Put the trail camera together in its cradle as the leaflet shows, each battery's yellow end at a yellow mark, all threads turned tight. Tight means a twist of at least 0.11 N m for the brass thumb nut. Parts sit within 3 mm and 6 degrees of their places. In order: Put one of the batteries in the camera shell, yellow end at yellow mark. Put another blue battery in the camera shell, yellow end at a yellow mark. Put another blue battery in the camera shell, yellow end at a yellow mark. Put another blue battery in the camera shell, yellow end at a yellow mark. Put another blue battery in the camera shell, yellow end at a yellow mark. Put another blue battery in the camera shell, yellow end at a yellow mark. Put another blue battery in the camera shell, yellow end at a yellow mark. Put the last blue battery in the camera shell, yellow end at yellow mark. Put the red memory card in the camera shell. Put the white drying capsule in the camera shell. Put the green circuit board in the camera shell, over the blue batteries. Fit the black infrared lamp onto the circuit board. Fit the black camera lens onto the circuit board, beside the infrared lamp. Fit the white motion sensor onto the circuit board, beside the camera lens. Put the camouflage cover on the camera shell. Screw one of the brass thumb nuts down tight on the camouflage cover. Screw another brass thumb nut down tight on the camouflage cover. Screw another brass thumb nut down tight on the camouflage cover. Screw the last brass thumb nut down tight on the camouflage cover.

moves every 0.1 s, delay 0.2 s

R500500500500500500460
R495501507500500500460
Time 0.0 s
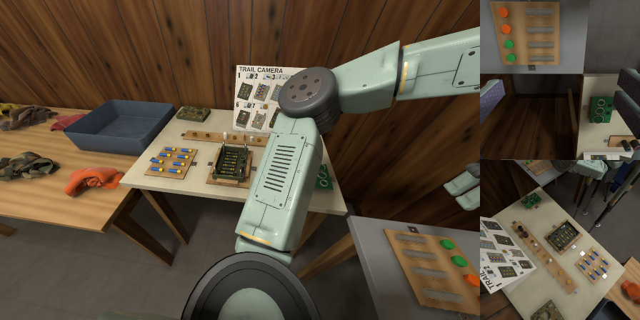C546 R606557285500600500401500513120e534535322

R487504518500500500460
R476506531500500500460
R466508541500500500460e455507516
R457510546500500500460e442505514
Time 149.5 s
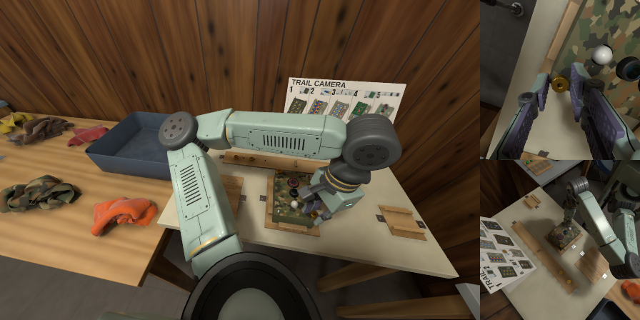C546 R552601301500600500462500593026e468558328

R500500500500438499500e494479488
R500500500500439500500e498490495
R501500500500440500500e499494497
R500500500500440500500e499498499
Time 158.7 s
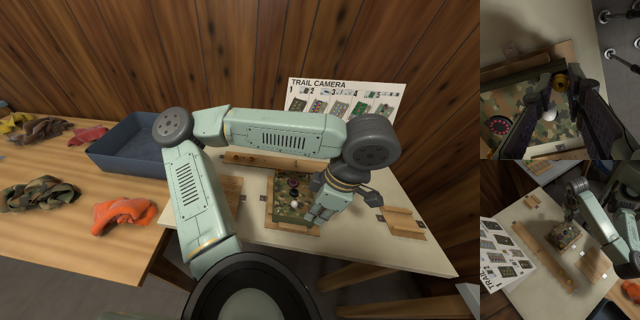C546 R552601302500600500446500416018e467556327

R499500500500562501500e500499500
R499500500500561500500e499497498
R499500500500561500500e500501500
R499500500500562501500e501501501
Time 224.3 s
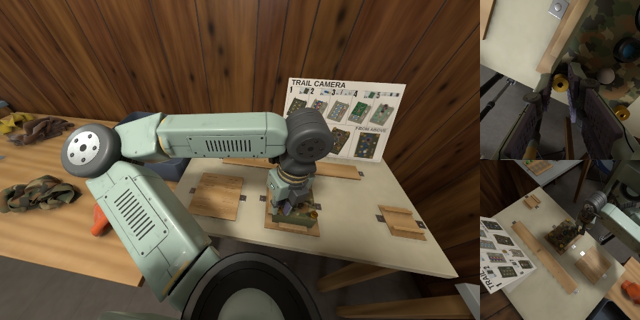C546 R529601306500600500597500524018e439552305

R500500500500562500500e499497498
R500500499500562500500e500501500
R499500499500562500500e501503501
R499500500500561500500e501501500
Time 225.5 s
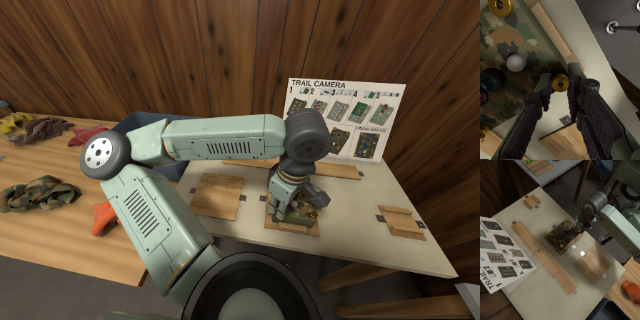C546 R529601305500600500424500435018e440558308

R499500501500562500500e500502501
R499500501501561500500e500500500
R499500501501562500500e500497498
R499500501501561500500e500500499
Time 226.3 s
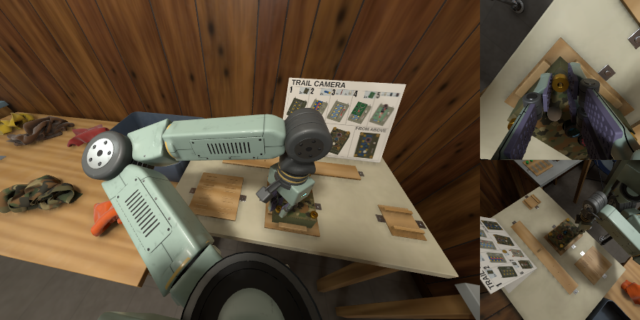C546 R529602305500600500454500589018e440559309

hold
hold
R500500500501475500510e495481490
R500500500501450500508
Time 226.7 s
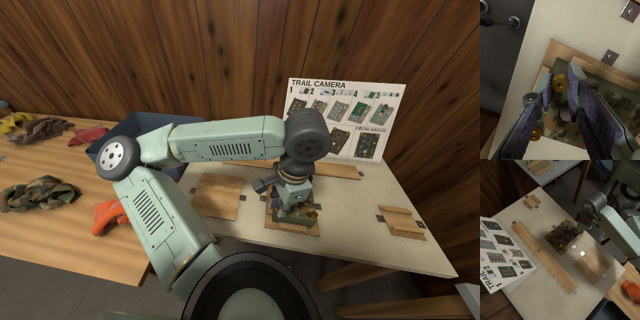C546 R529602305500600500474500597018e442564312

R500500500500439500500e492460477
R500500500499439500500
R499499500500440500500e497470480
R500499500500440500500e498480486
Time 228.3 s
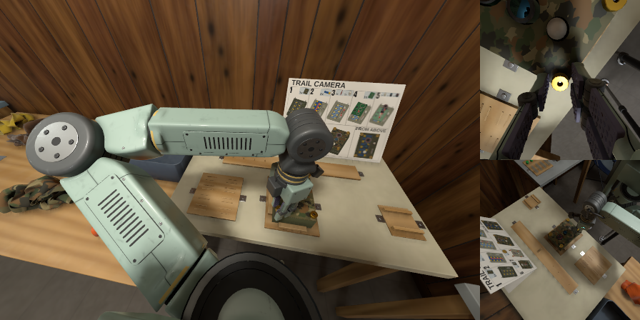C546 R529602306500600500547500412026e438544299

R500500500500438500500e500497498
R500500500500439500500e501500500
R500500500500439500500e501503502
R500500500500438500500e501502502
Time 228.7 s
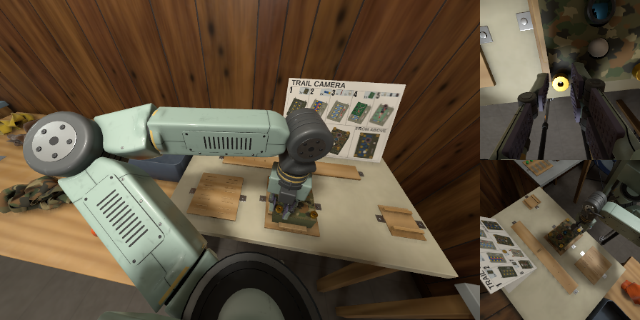C546 R529602306500600500598500482026e438543299

R500500500500440500500e501496498
R500500500500444500488e501497498
R500500500500464500500
R500500500500492500500e501504503
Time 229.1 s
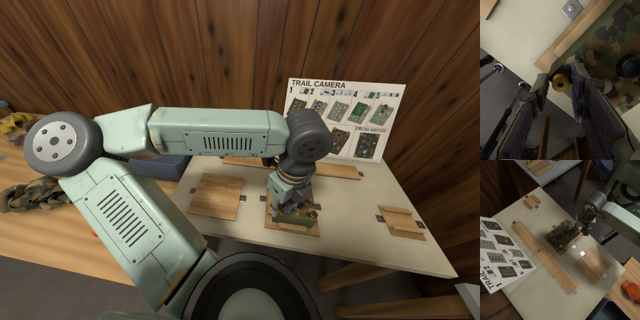C546 R529602306500600500576500565026e438543299

R500500500500524500500
R500500500500548500500
R500500500500560500500e506538524
R500500500500561500494e505534520
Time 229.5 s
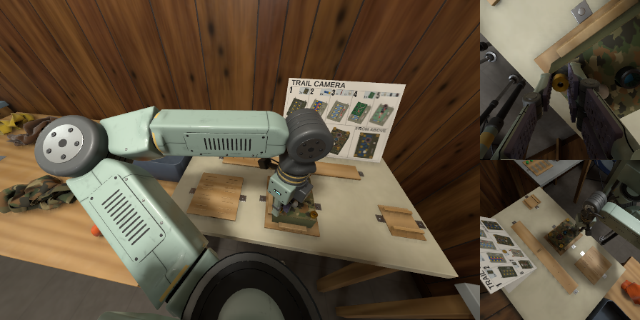C546 R529602306500600500578500562018e438546301

R500500500500562500500e504519511
R500500500500561500500e501503502
R500500500500561500500e500496498
R500500499500560500500e500498499
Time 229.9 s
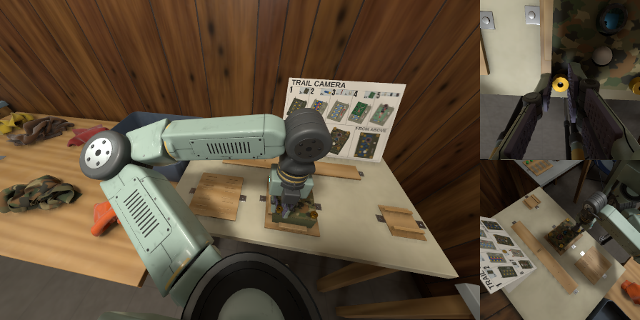C546 R529602306500600500597500478018e440558308

R500500499500562500500e501499500
R500500500500561500500e501503502
R499500500500562500500e502502501
R499500500500561500500e500497498
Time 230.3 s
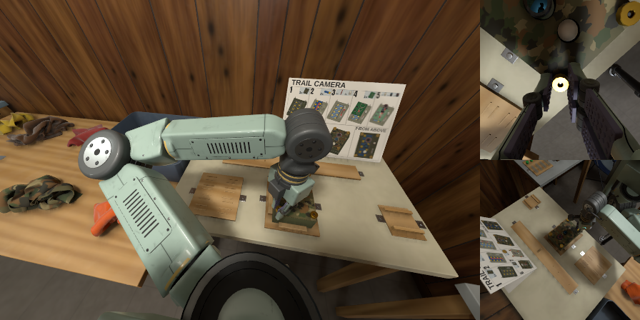C546 R529602305500600500544500410018e440558308

R499500500500562500500e500499499
R499500500500561500500e501500500
R499500500500560500500e501502501
R499500500501560500500e500499499
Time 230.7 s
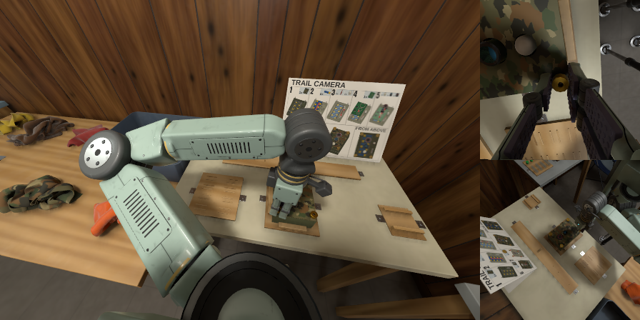C546 R529602305500600500457500410018e440558308

R499500500501561501500e500496499
R499500500500562501500e501499501
R499500501500562501500e501500501
R499500501500561500500e500501500
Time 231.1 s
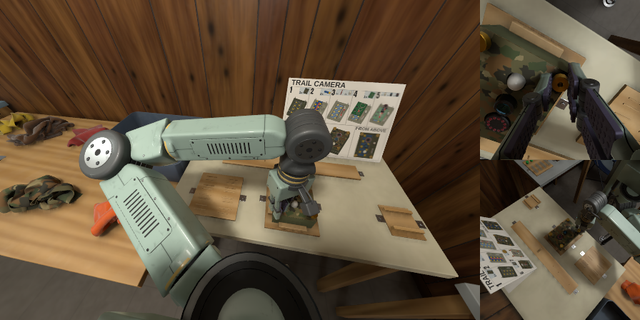C546 R529602305500600500403500478018e440558308

R499500501500561500500e499499499
R499500501500562500500e500503501
R499500501500561500500e501506503
R499500501501556500500e505515508
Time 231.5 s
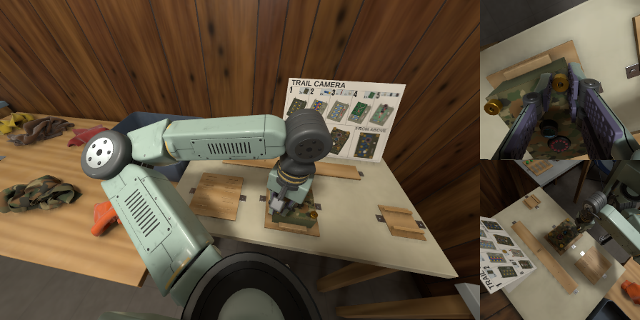C546 R529602305500600500422500562018e440558309

R499500501501537500500
R499500500500513500500
hold
hold
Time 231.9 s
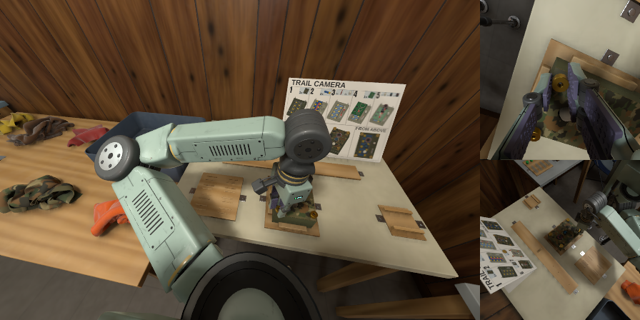C546 R529602305500600500476500597018e441563311

R499500500500475500510
R499500500500450500508e492468482
R500499500500440501500
R500499500500438500500e495459476
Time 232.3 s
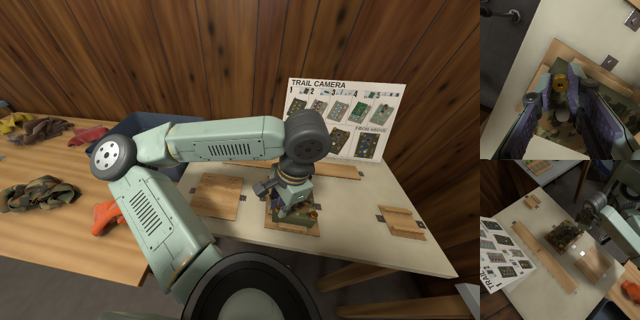C546 R529602305500600500454500589020e441562310

R500500501500439499500
R499500500500440500500e498480486
R500500500500440500500e500496497
R501500500500439499500e500504501
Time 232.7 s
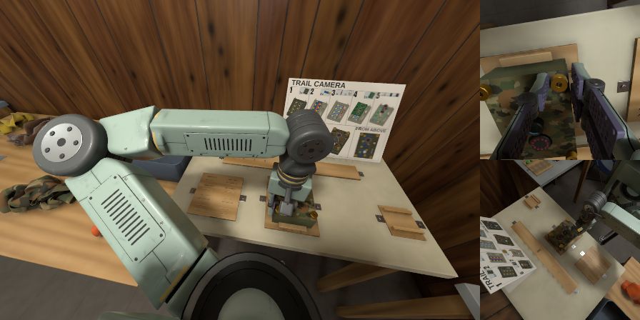C546 R528602306500600500402500519026e439545301

R500500500500438499500e499502499
R500500500500440500500e500498499
R500500500500440500500e501498499
R500500500500440500500e500502501
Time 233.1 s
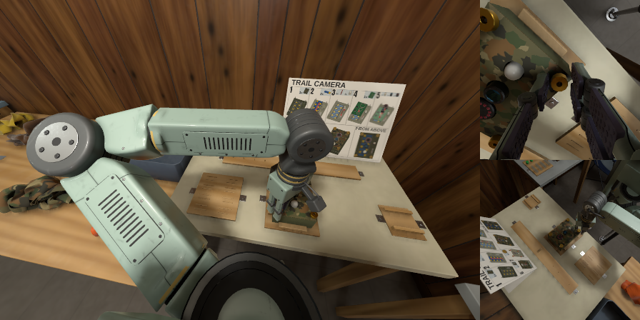C546 R529602305500600500424500435026e438544300

R500500500500439500500e500503502
R500500500500438500500e500500500
R500500500500439500500e500498499
R500500500500438500500e500499499
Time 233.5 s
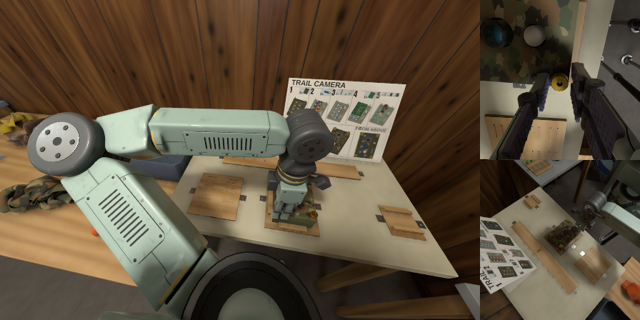C546 R529602305500600500502500400026e439544300

R500500500500439500500e500500500
R500500500500438500500e500501500
R500500500500439500500e500502501
R500500500500440500500e501500500
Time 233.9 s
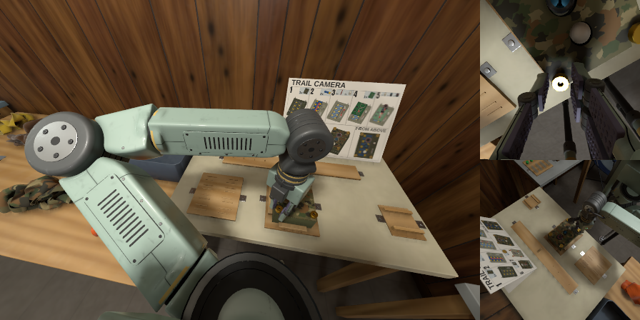C546 R529602305500600500580500440026e438544299

R500500500500438500500e501498499
R500500500500438500500e501500500
R500500500500438500500e501497498
R500500500500443500488e501500500
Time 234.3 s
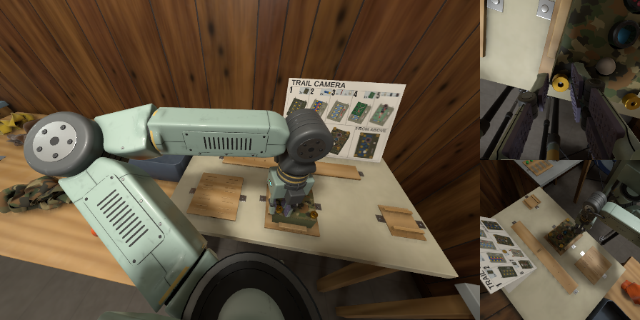C546 R529602305500600500597500525026e438543299

R500500500500466500500e501504503
R500500500500492500500
R500500500500524500500
R500500500500548500500e503531520
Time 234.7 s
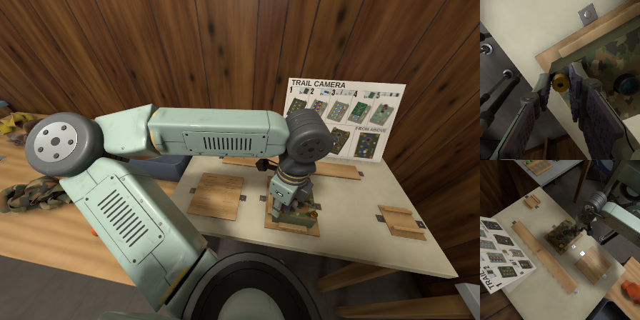C546 R529602306500600500563500578019e438544299

R500500500500558500500
R500500500500561500494e505528517
R500500500500561500500e504511507
R500500500500561500500e502505503
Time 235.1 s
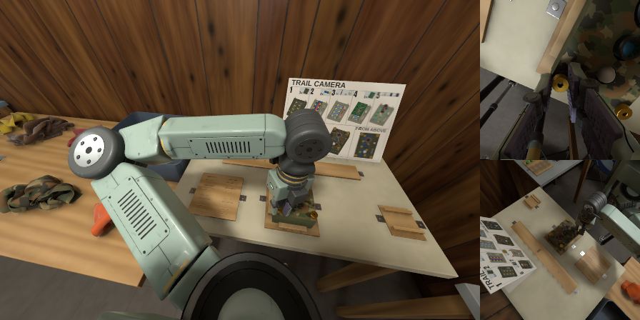C546 R529602305500600500598500521018e439555306

R500500500500562500500e501501501
R500500500500560500500e500497499
R500500499500562500500e501499500
R499500499500561500500e501501500
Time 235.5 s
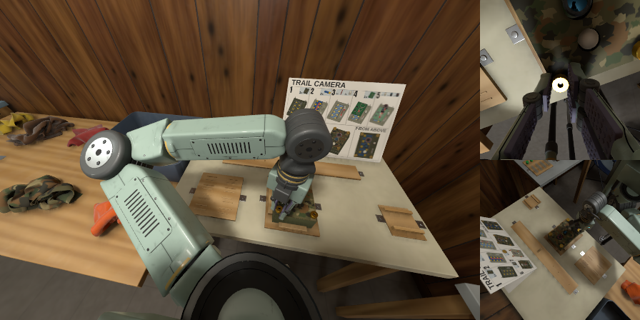C546 R529602306500600500577500436018e440558308

R499500500500562500500e500502500
R499500500500561500500e500499499
R499500500500561500500e501496498
R499500500500560501500e501499501
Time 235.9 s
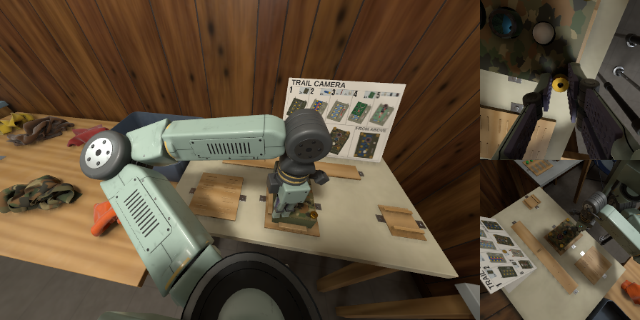C546 R529602305500600500498500400018e440558308

R499500500500562501500e501501502
R499500501500562500500e500501500
R499500501500561500500e499499499
R499500501501561500500e499497498
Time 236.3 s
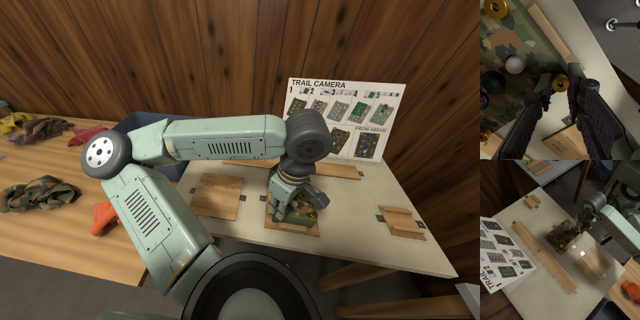C546 R529602305500600500421500439018e440558309

R499500501501561500500e501502501
R499500501500560500500e501502501
R499500501500561500500e500499499
R499500501501562500500e500497498
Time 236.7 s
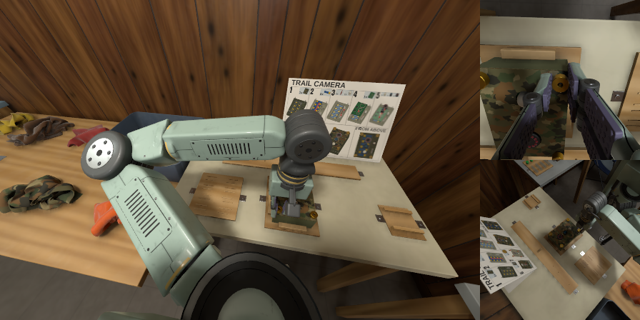C546 R529602305500600500403500523018e440559309

R499500501501561500500e502506503
R499500501500556500500
R500499501500537500500
R500499501500513500500
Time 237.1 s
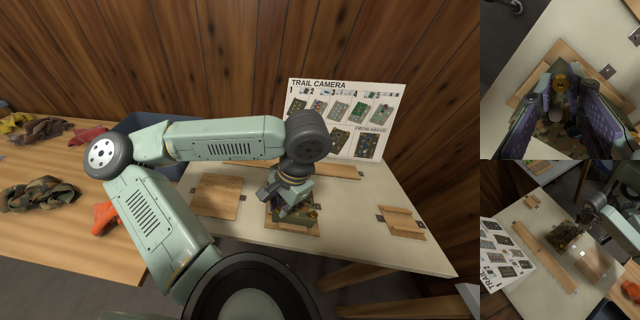C546 R529602305500600500457500590018e440559309

hold
hold
R500500500500475500510e495481490
R500499500500450500508
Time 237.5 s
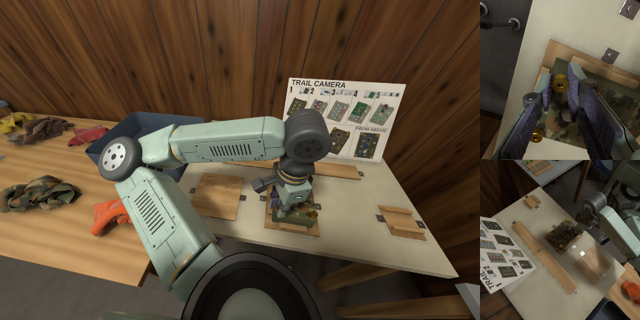C546 R529602305500600500478500597018e442565312

R499499500500440500500
R499500500500440500500e494463477
R500500500500440500500
R500500500500439500500e499475484
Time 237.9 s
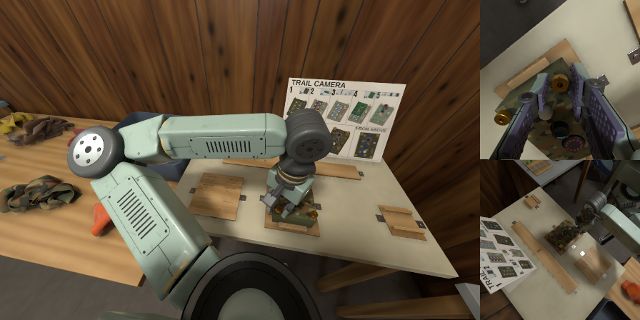C546 R529602306500600500421500561026e439554306

R500500500500439500500e499492494
R500500500500439499500e499503500
R500500500500439499500e499504501
R500500500500438500500e500501501
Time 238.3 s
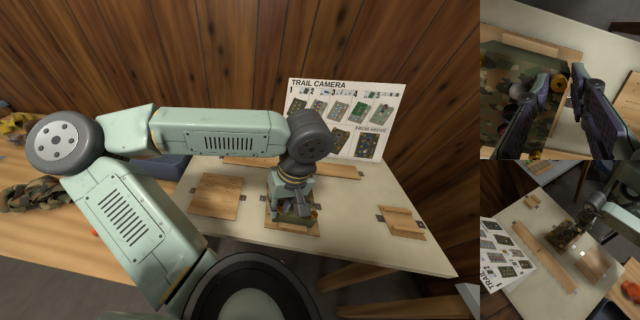C546 R528602305499600500403499477026e439543299

R500500500500439500500e501497498
R500500500500438500500e501499499
R500500500500439500500e500501501
R500500500500439500500e501502502
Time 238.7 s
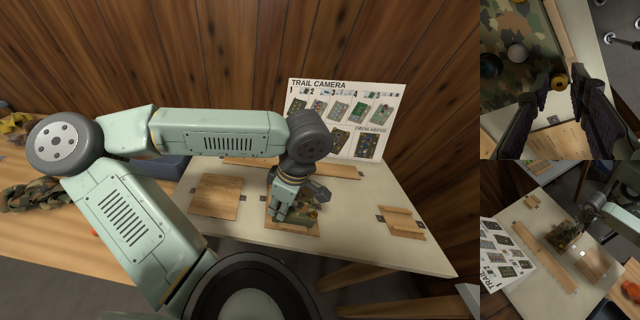C546 R528602305500600500457500410026e438544299

R500500500500438500500e500502501
R500500500500439500500e500498498
R500500500500440500500e500496497
R500500500500439500500e500499499
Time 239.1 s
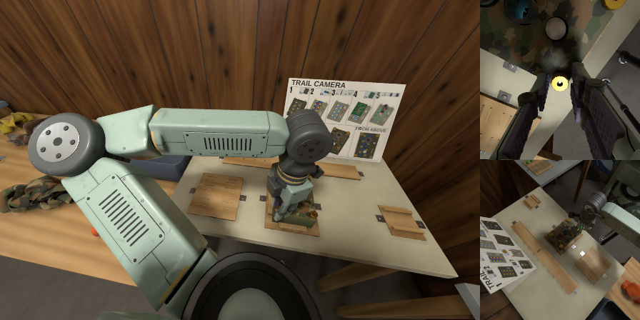C546 R529602305500600500545500411026e438544300

R500500500500439500500e501503502
R500500500500438500500e501504503
R500500500500438500500e501502502
R500500500500439500500e501496498
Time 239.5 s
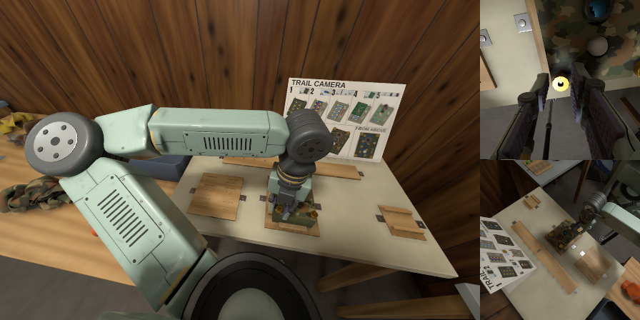C546 R529602306500600500598500479026e438544299

R500500500500439500500e501497498
R500500500500443500483e501503502
R500500500500464500500e501507505
R500500500500491500500
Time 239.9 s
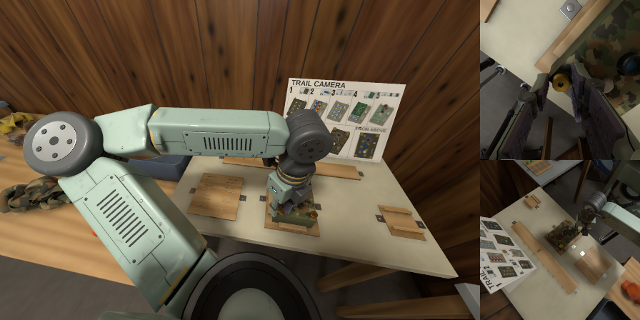C546 R529602306500600500578500563026e438543299

R500500500500523500500
R500500500500547500500
R500500500500558500500e506538523
R500500500500558500500e505523514
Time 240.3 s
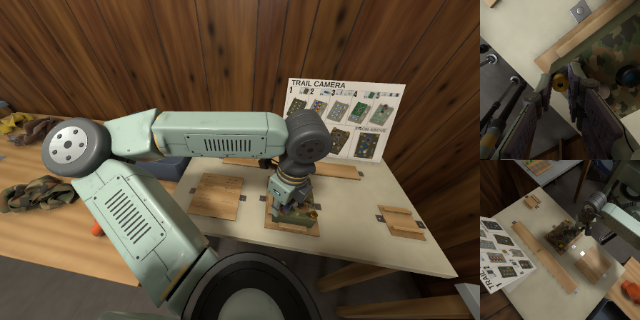C546 R529602306500600500580500560018e438547302

R500500500500558500500e502505503
R500500499500558500500e501499500
R500500499500559500500e500502501
R500500500500559500500e500500500
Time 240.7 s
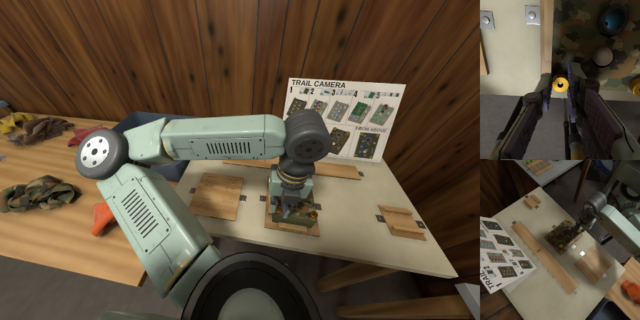C546 R529602306500600500598500479018e440557307

R500500500500560500500e500496498
R500500500500558500500e501499500
R499500500500559500500e502504502
R499500500500560500500e502502501
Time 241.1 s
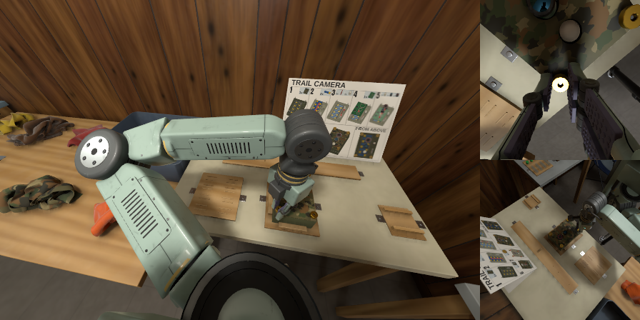C546 R529602306500600500548500412018e440557307

R499500500500559500500e500495497
R499500500500558500500e500498499
R499500500501560500500e500503501
R499500500501559500500e500501500
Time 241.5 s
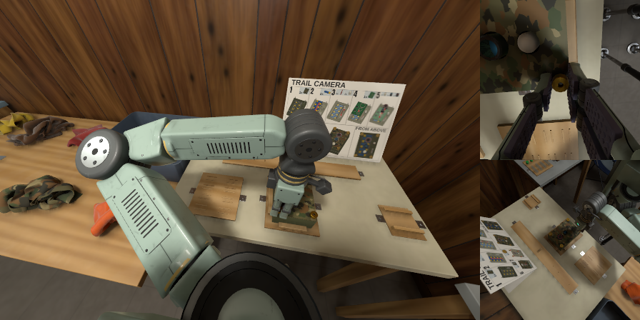C546 R529602305500600500465500406018e440557308

R499500500500558501500e499496499
R499500501500556501500e500500501
R499500501500549500500e500499499
R499500501500538500500e500501500
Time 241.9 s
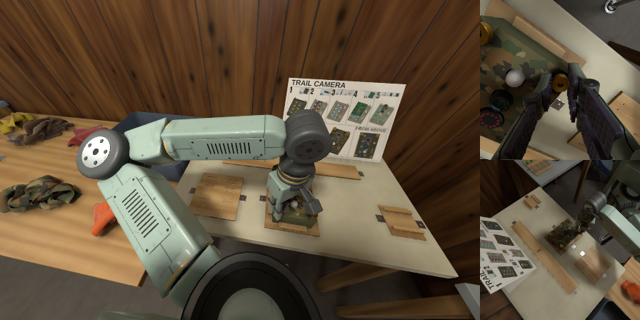C546 R529602305500600500406500466018e440557308

R499500501501528500500
R499500501501520500500e500501500
R499500501500515500500e498490494
R499500501500512501500
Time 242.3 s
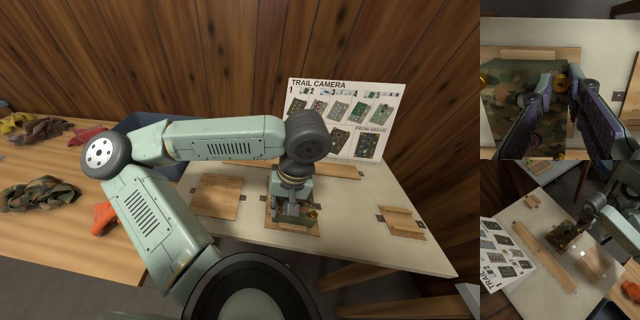C546 R529602305500600500402500517018e440559308

R499500501500511501500
R499500501500511500500
R499500501501513500500
R499500501501514500500e499497498
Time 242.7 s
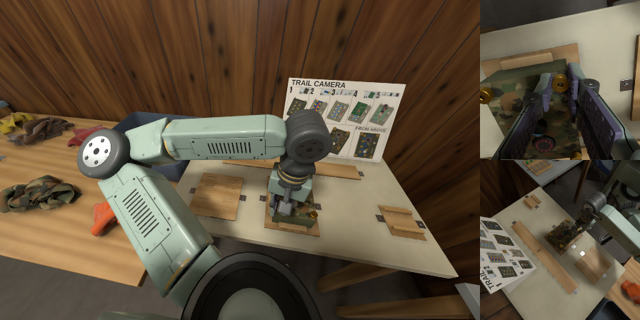C546 R529602305500600499407500536018e440557308

R499499501500515500500e498490494
R499499500500517500500
R499499500500521500500e500501500
R499499500500523500500e499495497
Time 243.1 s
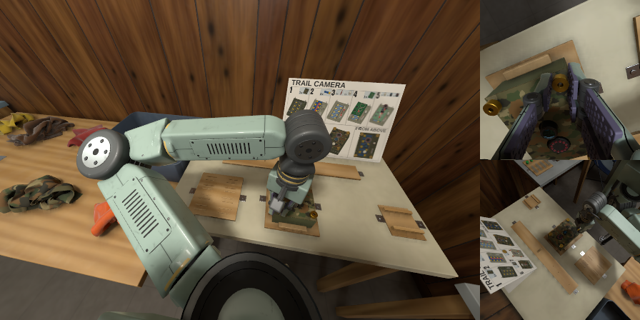C546 R529602305500600500416500555018e440557308

R499499500500523500500e501496498
R499499500500522500500
R499499500500514500500
hold
